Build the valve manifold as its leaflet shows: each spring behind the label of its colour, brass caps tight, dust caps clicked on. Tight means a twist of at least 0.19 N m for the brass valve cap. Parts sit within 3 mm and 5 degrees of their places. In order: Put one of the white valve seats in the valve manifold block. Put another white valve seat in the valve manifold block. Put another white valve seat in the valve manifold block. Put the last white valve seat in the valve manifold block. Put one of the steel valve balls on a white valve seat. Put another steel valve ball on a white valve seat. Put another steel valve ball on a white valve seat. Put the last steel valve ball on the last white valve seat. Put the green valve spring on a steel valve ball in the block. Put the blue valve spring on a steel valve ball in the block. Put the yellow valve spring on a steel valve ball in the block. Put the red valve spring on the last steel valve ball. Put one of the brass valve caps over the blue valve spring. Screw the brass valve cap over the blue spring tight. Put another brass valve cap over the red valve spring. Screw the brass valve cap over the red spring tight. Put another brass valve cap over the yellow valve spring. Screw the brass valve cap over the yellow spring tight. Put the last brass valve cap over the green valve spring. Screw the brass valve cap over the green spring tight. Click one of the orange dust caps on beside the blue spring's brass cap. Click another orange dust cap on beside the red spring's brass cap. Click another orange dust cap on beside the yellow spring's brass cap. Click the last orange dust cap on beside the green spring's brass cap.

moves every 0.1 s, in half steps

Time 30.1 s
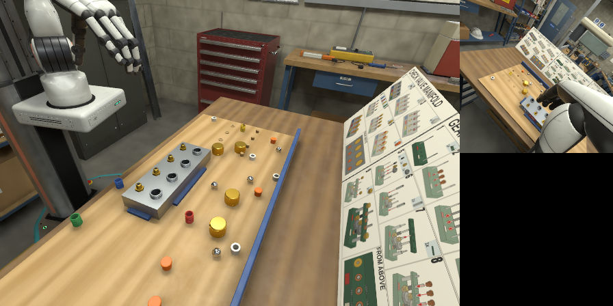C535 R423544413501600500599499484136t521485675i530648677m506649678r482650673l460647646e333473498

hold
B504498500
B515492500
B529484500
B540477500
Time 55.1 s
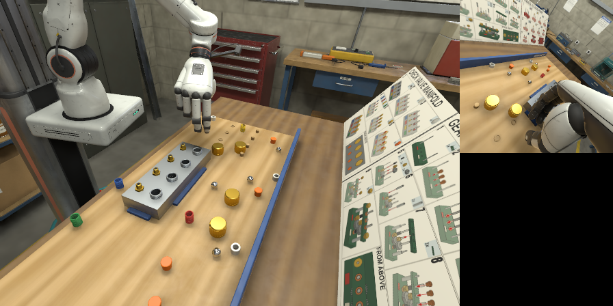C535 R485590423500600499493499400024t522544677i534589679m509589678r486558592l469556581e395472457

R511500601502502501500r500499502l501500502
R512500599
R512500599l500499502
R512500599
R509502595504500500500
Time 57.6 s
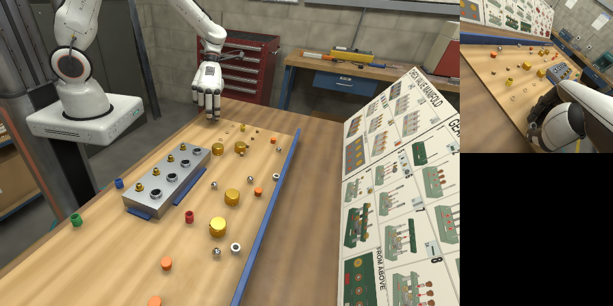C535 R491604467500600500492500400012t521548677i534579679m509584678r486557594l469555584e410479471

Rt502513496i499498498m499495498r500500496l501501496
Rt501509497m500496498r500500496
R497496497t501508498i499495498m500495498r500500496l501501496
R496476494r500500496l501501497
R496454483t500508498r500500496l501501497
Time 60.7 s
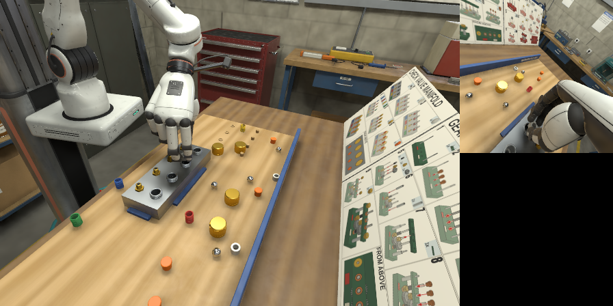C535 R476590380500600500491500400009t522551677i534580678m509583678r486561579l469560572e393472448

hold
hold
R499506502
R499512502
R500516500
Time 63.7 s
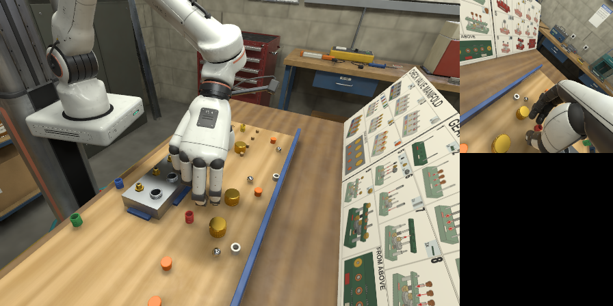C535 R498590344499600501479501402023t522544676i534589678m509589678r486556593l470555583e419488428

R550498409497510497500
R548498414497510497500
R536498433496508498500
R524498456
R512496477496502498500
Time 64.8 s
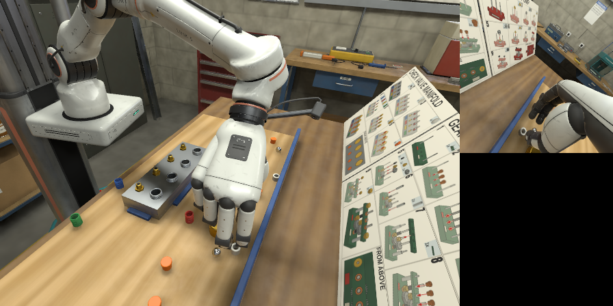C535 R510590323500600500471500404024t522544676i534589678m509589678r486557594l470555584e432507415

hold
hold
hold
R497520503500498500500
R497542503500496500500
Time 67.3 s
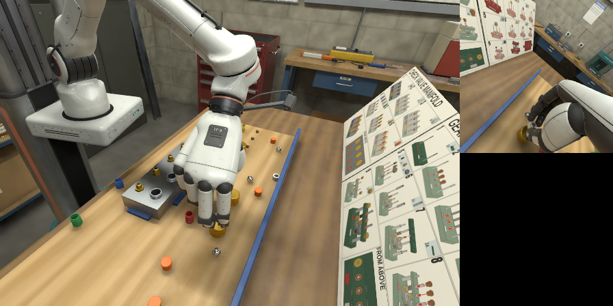C535 R500591335500600499473500404011t522550676i534582678m509581678r486558583l470558575e424495422

R430484576502502501500t501511497i498495498m499494498
R428490576t501512496m499494497r500502497l500501498
R426494579
R426498579r500502499
R431498575t501511497m500494498r500502499
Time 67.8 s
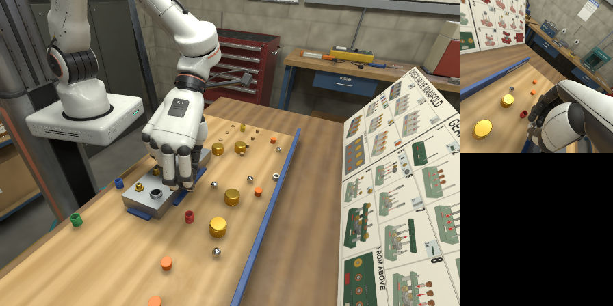C535 R481590355501600499472499404010t522550676i533582678m508581677r486560580l469559573e408479436

R432500571503502503500
R448498556
R464500539
R481500518
hold
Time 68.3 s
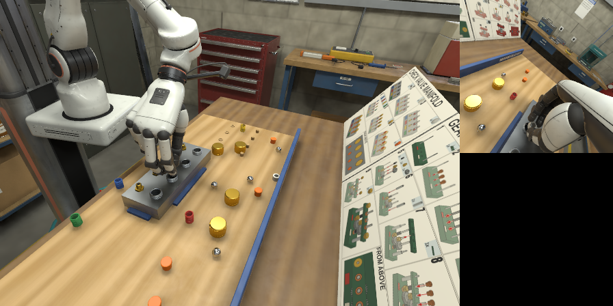C535 R470590366500600499471499404010t522550676i533582678m508581678r486561579l469559572e397474443

R500500500t500509498m500495498
Rt500507498i500497499m500496498
hold
hold
hold
hold
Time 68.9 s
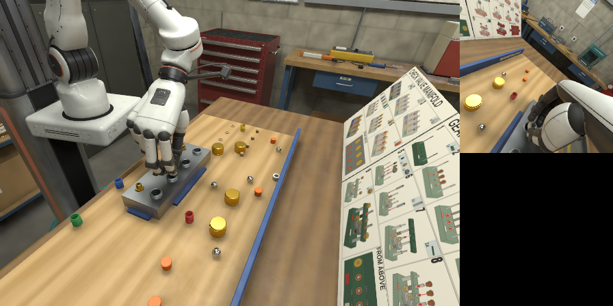C535 R470590366500600500471500404010t522550676i534581678m509581678r486561579l469559572e397474443

hold
R498506499
R496512498
R496514498
R498512499
hold
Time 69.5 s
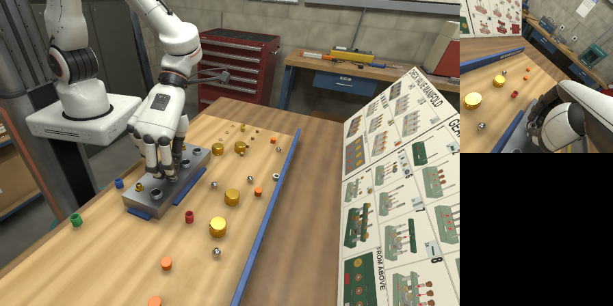C535 R470593365500600500471500404010t522550676i534581678m509581678r486561579l469559572e399475442

hold
hold
hold
hold
hold
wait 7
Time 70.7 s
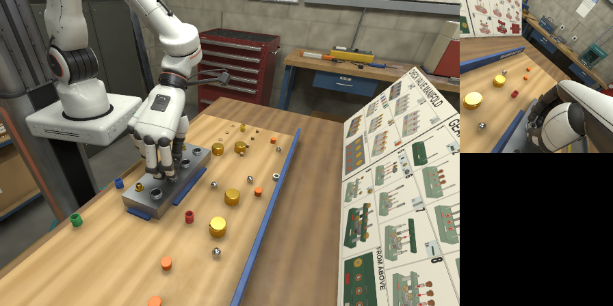C535 R470593365500600500471500404010t522549676i534581678m509581678r486561579l469559572e399475442

hold
hold
Rt499508498
hold
hold
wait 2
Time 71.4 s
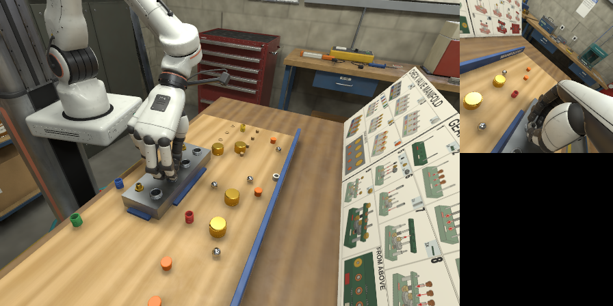C535 R470593365500600500471500404010t521549676i534581678m509581678r486561579l469559572e399475442

hold
hold
hold
hold
hold
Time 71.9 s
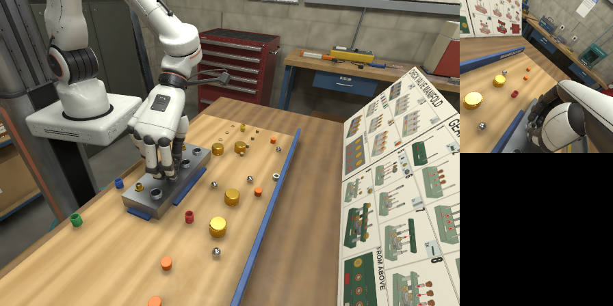C535 R470593365500600500471500404010t521549676i534581678m509581678r486561579l469559572e399475442

hold
hold
hold
hold
hold
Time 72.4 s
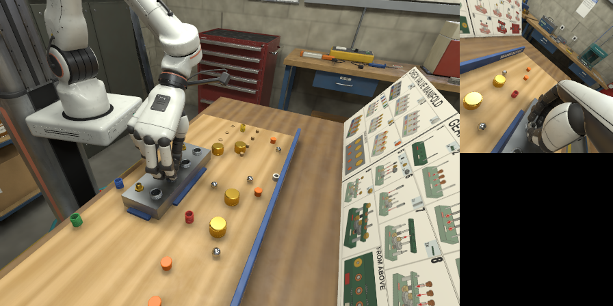C535 R470593365500600500471500404010t521550676i534581678m509581678r486561579l469559572e399475442

hold
hold
hold
hold
hold
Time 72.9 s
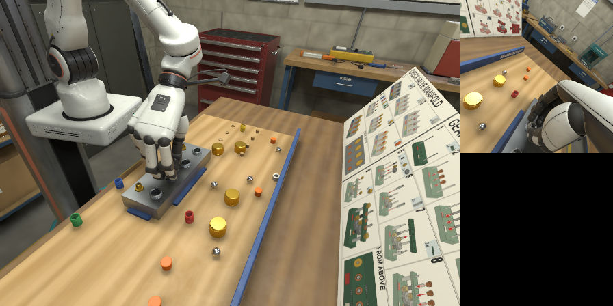C535 R470593365500600500471500404010t521550676i534581678m509581678r486561579l469559572e399475442

hold
hold
hold
hold
hold
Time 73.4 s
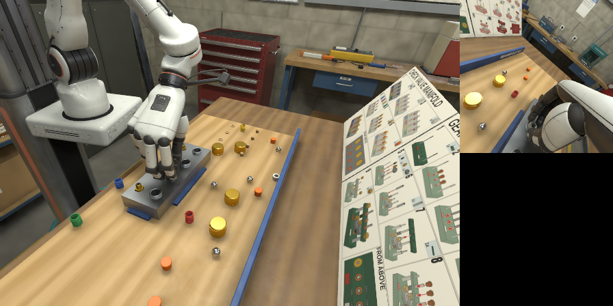C535 R470593365500600500471500404010t521550676i534581678m509581678r486561579l469559572e399475442

hold
hold
hold
hold
hold
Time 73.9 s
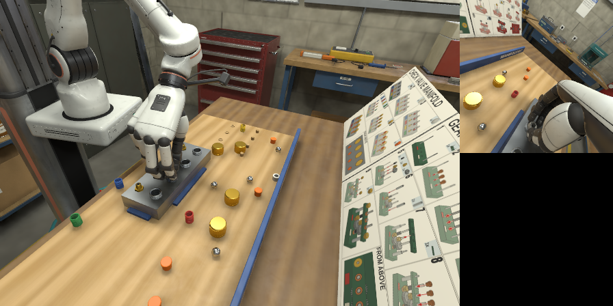C535 R470593365500600500471500404010t521550676i534581678m509581678r486561579l469559572e399475442

R500500500501498498500t500507498m500497499
R500500500501496498500t500503500i500499500m500499500
R497500501t500499500i500501500m500501500
Rt500499500
Rt500498500i500502500m500502500
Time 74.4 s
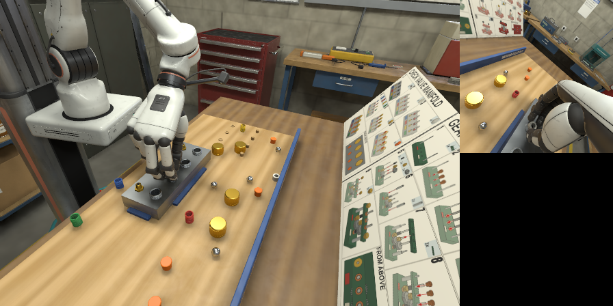C535 R470593365500600500473500404013t521547677i534582678m509582677r486561579l469559572e398474442

R498496499i500503500m500503500
R500482500t500496499i500505500m500506500r500500501l500500501
R499466502t500497499m500506500r500499502l500500504
R499458502t500498500r500497509l500499505
R497464501i500501500r500498505l501497508
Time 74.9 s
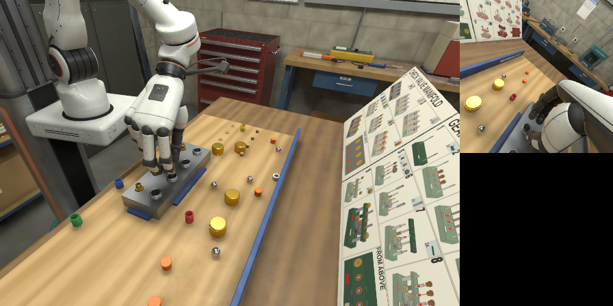C535 R470586365501600500473500404023t521544676i534588678m509589677r486559585l469558577e396473444

R500478500i500501500r500496506l501497506
Rr500498505l501499503
Rr500498504l501500502
Rr500500503l501500502
Rr500500502l500500502
Rt500494501i499509502m500495497
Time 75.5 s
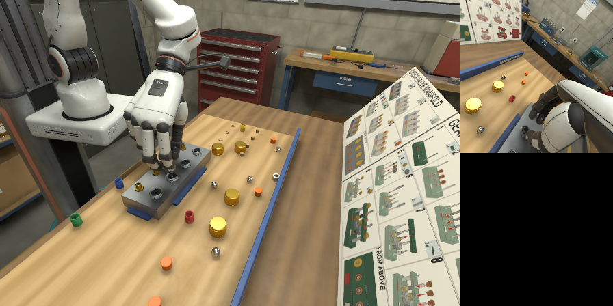C535 R470585365500600501473501404023t521544677i534588678m509589677r486556592l470556583e395473444

Rt500476503i498527504m499480480
Rt501461502i495542502m499475455r500501501
Rt501450498i492543498m500481441l501499501
Rt501464496i493528496m501494458
Rt500479496i493517496m501499480
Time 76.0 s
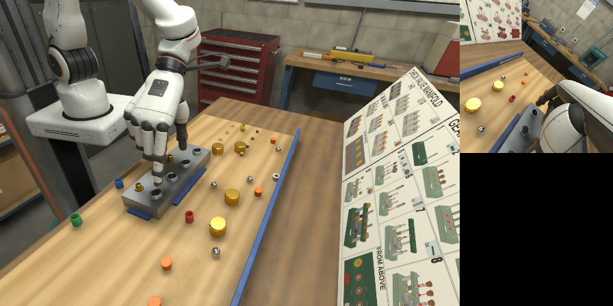C535 R470585365500600501473501404081t522497678i527637680m508561621r486557593l470556584e395473444

Rm501499492
Rm500500493
Rm500501495
R502500501t500507501i499492501
R517500505498502499500t500512501i499486501
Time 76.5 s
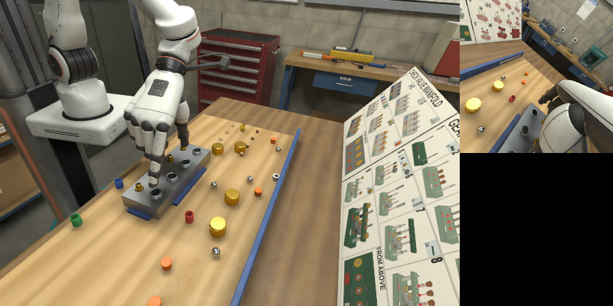C535 R470585365500600501473501404099t521485675i522648676m509562606r486557593l470555585e395473444

R537498510499502497500t500515501i500484501
R564498514498502495500t500512500i500487500
R582498518497504492500t500512500i500487500
R592500520498504490500t500512500i500487500
R593500521498504488500t500513500i500487500
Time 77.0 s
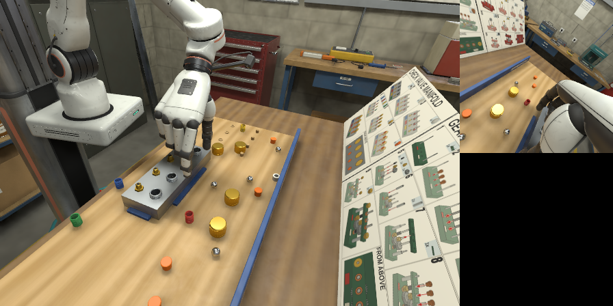C535 R486585369504600498470500405066t522506677i521623678m509562605r486557593l470555585e405477442

R592500520497504488500t500511500i500487500
R589498521495506487500t500510500i500488500
R591498522496504485500t500510500i500488500
R592498520497504488500t500510500i500488500
R592498520497504488500t500510500i500489500
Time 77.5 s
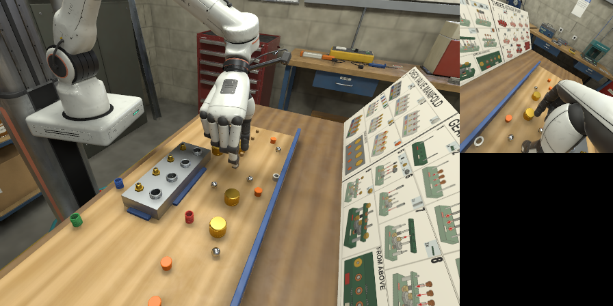C535 R514585375515599494465500406036t522525677i522602678m509562605r486557593l470555585e420485441

R592502520496504489500t500510500i500489500
R590506519497504492500t500511500i500495500
R583514519499502493500t500511500i500495500
R558520512500502496500t500502499i500496499
R534522508t500509498i501486497m500500497r499501498l500501498
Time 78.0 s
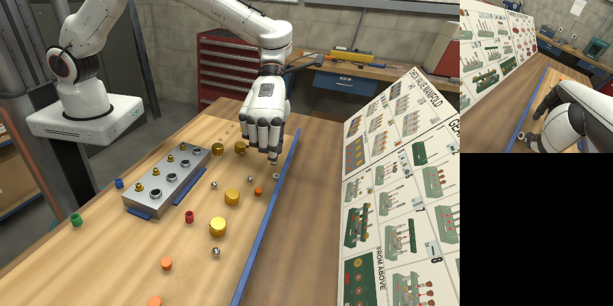C535 R537588380520598492461500408016t522540677i522591678m509562605r486557593l470555585e436497441

R513512501t499503500i499499500m500500501r500500501l500500501
R502502501t500506499i500497499m500500499r500500499l500500499
Rt501514497i502489497m500500497r500501497l500500497
Rt500499500i500502500m499500500r499500501l501500500
R498502499t500499501i500502501r500500501
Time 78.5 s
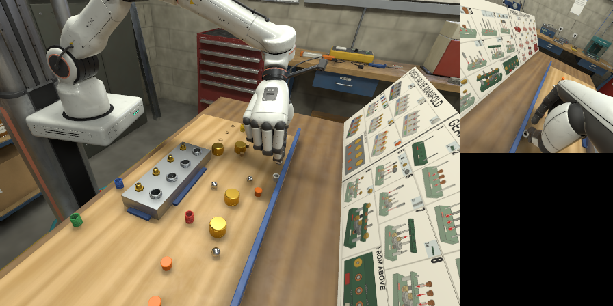C535 R539590380520598492462500408000t522551674i524579675m509562602r486557591l470556582e437499441

R498520499t499494502i499507502r500500502
R498540499t500496501i500506501r500500501
R498548499t500495501i499508501
R498544499
R497534501
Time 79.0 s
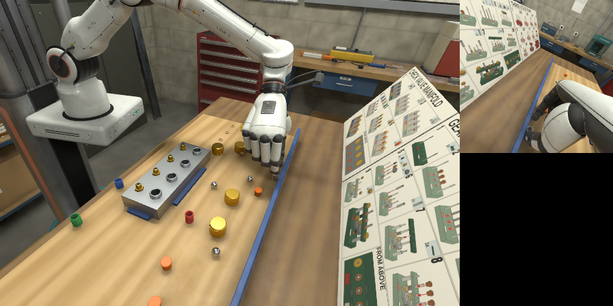C535 R539599380520598492462500408014t521542677i523591678m508562605r486557594l470556584e440502441

R496528500i500502500m499500500
R497518501t500499500
R498510499
R498504499m499500500
Ri500501501
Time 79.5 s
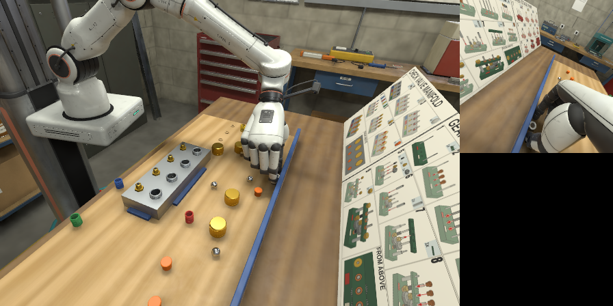C535 R539605380521597491461500408016t521540677i523592678m507562605r486557594l470556584e441503440

Rm498499500
Ri501500500
Ri501500500
Ri502500500m499500500
Ri501501500m499500500
Rm498500500
hold
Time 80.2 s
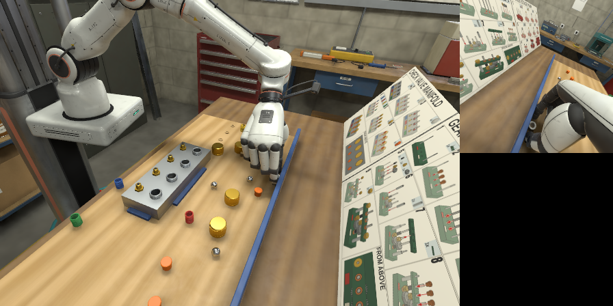C535 R539605380521598492461500408015t522540677i526592678m505562606r486557594l470556584e441503440

Ri499501500
Rt499503500i498498500m501500500
Rt499505500
Rt499506500m502500500
Rt500506500i499496500
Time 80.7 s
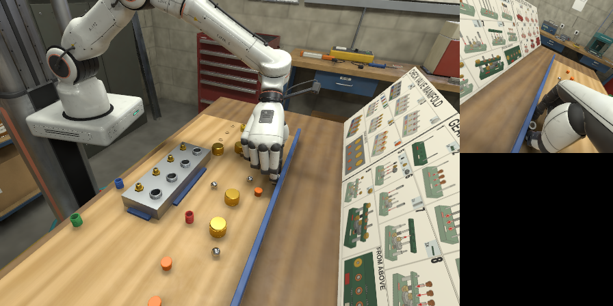C535 R539605380521598492461500408012t521543677i525592678m506561605r486557594l470556584e441503440

Rt500505500i498496500
Rt500506500i499495500m501500500
Rt500506500i499494500
Rt500506500i500494500
Rt500504499i499497499
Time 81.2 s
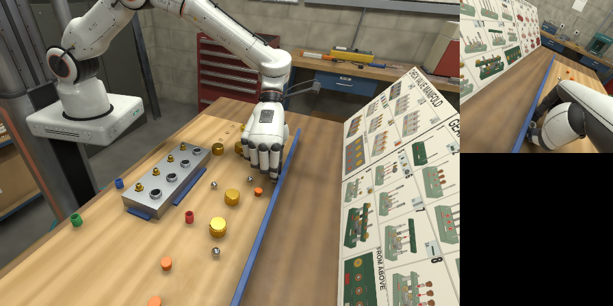C535 R539604380521597492462500408004t521549678i523586679m508561605r486557594l470556584e441503440

Rt501508497i500494497m501500497r500500497l500500498
Rt501511496i501490496m501500495r500500496l500500496
Ri501490497r500500496l501500496
Rt500512496m501500495r500500496l501501496
Rt500510497i501491498m500500496r500500496l501501496
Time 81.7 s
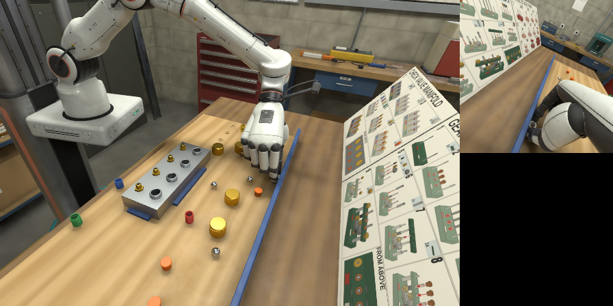C535 R539605380521598492461500408003t522550677i523586678m509562600r486557589l470556580e441503440

Rt500506498i501494498m500500496r500501496
Rt500505499i500495499m500500496r500501496l500501497
Rm500501496
Rm500501498r499502498
hold
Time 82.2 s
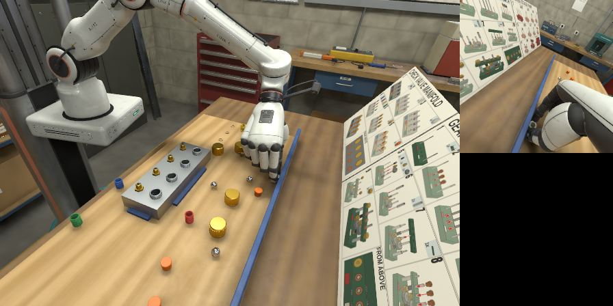C535 R539604380521597492462500408004t521549677i522586679m509563594r486558584l470558576e441503440

Rt500507498i501493498
Rt500506498i501494498
hold
Rr500500501
Rl501500501
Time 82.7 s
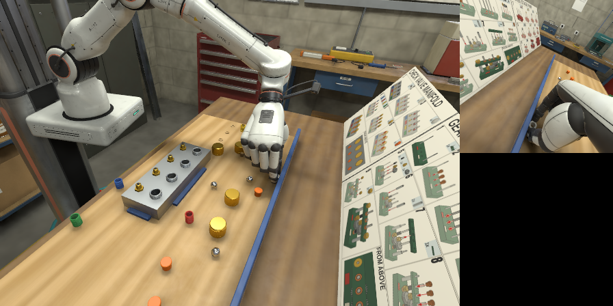C535 R539605380521597492461500408004t521549677i522586678m509563594r486559584l469558576e441503440

hold
hold
hold
hold
hold
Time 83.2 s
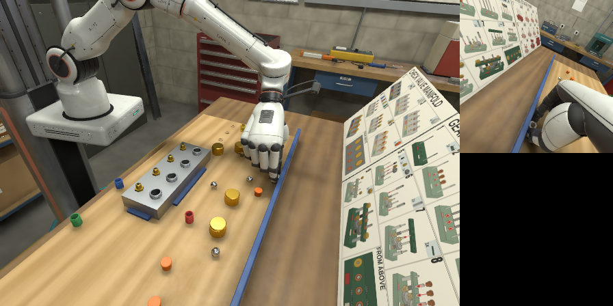C535 R539605380521598492462500408004t521549677i522586678m509563594r486559584l470558577e441503440

hold
hold
hold
hold
R496476500
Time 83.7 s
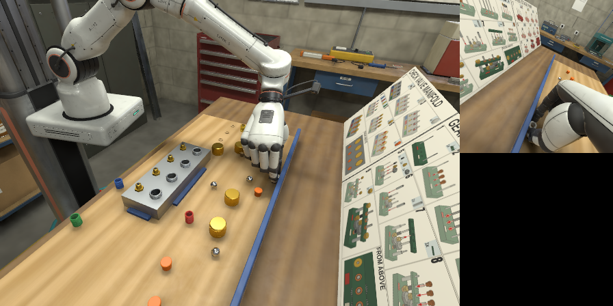C535 R539605380521598492462500408004t521549677i522586678m509563594r486559584l470558577e441503440

R486454496
R461442485
R432446475
R414458467
R408472467t500507498i501493498r500501499l500500499
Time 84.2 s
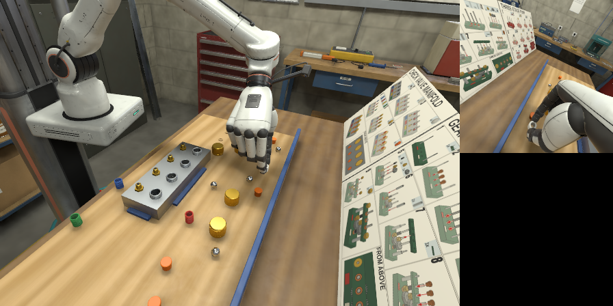C535 R527592375521597491462500408004t520549677i522586678m509563594r486559584l470558577e429491440

R402484464t500508498i501492498m500500498r500501498l500501498
R400488463t500509498i501491498m500500497r500501497l500501497
R402494464t501510497i501490497m500501496r500501497
R402496464t502511497i502489497r499501497l500501498
R401498466m500500498
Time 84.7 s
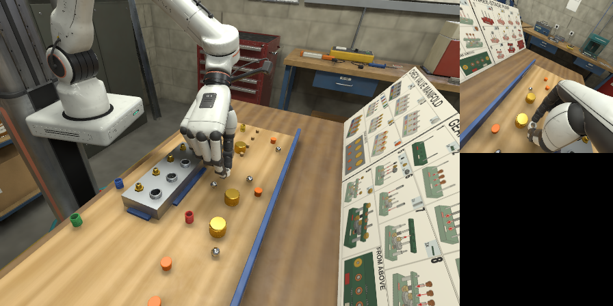C535 R503590366521597492462500408004t520550677i522585678m509564591r486560581l469559574e412480440

R400498465
R400498463m500500499r500501499
R402498464
R404498465
R408498467
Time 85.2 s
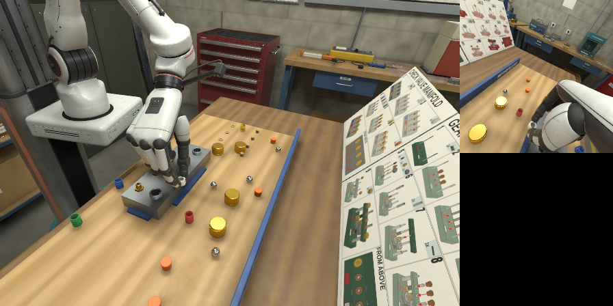C535 R474590355521597492462501408004t520550677i523585678m509564589r486561580l469559573e396474442

R426498475
R451500483
R475500492
hold
R499498502t502509498i501491497
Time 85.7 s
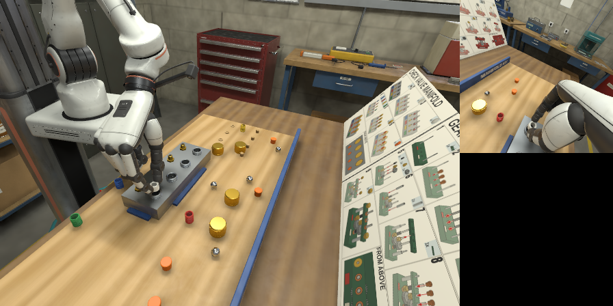C535 R463590350521597491462500408004t520550677i523585678m509564589r486561580l469559573e390472443

Rt502506499i500494498
R499500502t501505499i500495499m500499502r500499502l501499501
R499506502m500499504r500499503l501499502
R499512502r500499503l501499503
R498514499i501495498m500500503r500499502l501499502
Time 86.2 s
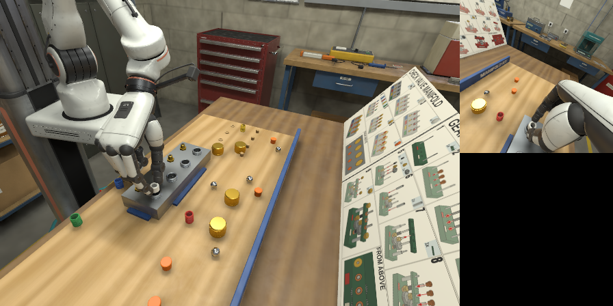C535 R463591351521597491461500408004t520549677i522586679m509563592r486560582l469559574e391473443

R498512499
R497506501
R499502502
Rt501507498i500494498
Rt501506499i500495499l501500501
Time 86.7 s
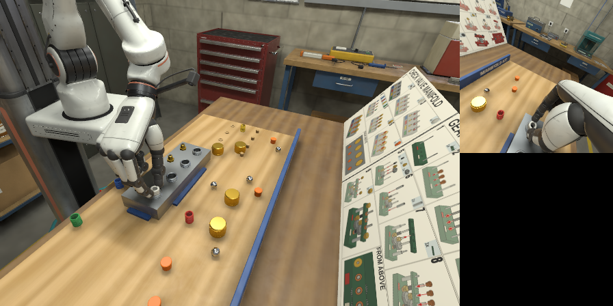C535 R463593351521597491461500408004t520549677i523586678m509563594r486559583l469558576e392473442

Rt501504499i500496499
R498498499500498500500t500501500i500499500l501500500
R498498499500496500500t500499500i501500500l500500499
Rt500499500i500501500
R499498502t500498500i500502500
